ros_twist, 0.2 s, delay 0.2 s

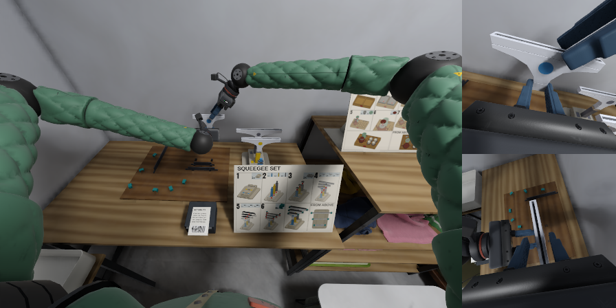R 790 165 345, -6 61 -79, 100 9 0, 40. L 778 186 264, 93 8 -35, 9 -100 1, 25. Base. Camera 148 11 698, 73 8 -68, 11 -99 0

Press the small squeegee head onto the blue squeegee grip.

right_twist: {linear: {x: -0.002, y: 0.048, z: -0.054}, angular: {x: 0.00, y: 0.00, z: 0.00}}
right_gripper: {position: 0.040}
left_twist: {linear: {x: 0.000, y: 0.000, z: 0.000}, angular: {x: 0.00, y: 0.00, z: 0.00}}
left_gripper: {position: 0.002}
cmd_vel: {linear: {x: 0.000, y: 0.000}, angular: {z: 0.00}}
